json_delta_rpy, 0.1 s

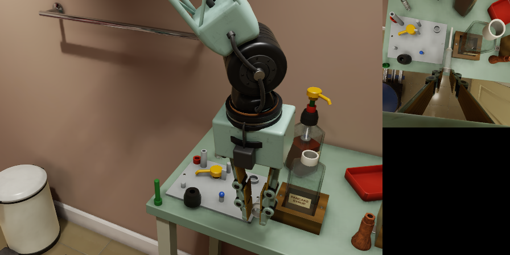R 748 541 70, 6 14 -99, 100 -2 6, 24. Camera 872 -13 600, -37 77 -52, 90 43 0

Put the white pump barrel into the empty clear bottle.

{"arm": {"position": {"x": 2.3, "y": 3.4, "z": 15.2}, "rotation": {"roll": -3.7, "pitch": -2.4, "yaw": 2.9}, "grip": 0.10}}
